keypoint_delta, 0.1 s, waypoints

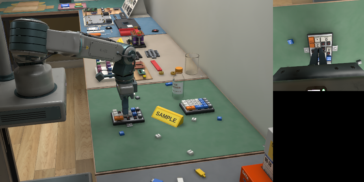R -54 611 1084, 0 100 0, -20 0 98, 3. Base. Camera 652, -1 44 90, 100 2 0

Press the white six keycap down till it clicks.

R512490500502500475499500523 B501500500
